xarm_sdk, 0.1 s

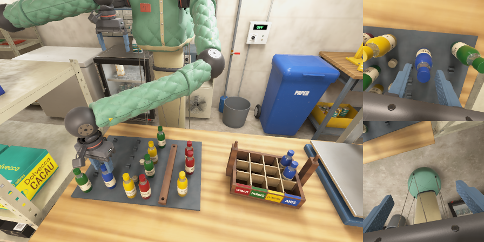R 488 -98 398, 0 0 -100, 0 -100 0, 110. L 945 15 124, 0 0 -100, -8 -100 0, 42. Base. Camera 1276 360 643, -77 -14 -62, -18 98 -1
right.set_servo_cartesian([487.6, -97.9, 397.9, -180.0, 0.1, 0.0])
right.set_gripper_position(850)
left.set_servo_cartesian([944.6, 15.0, 124.4, -179.9, 0.0, -4.3])
left.set_gripper_position(324)
base.move(0.0, 0.0, 0.0)

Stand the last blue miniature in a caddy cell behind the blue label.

right.set_servo_cartesian([487.6, -97.9, 397.9, -180.1, 0.1, 0.0])
left.set_servo_cartesian([944.1, 15.0, 124.0, -179.8, 0.0, -4.3])
left.set_gripper_position(37)
